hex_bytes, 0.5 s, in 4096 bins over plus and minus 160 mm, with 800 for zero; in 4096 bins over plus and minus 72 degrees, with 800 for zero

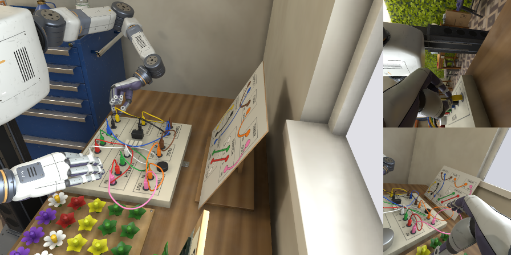R -252 473 450, 23 83 52, 83 -44 34, 96, tips 15 -12 123, 21 106 124, 4 106 125, -13 107 122, -28 104 102. L -259 595 891, -12 68 -72, 98 17 0, 0, tips 12 -40 122, 16 -56 125, 6 -44 66, -10 -42 59, -22 -41 53. Base. Camera 661, 1 60 80, 100 -2 0

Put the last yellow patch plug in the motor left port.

8008008008008008000008008008008008008008008008008008008008008008008057DC80B800800800FFF80080080080780F80780080281B80480E81780880C815800800800
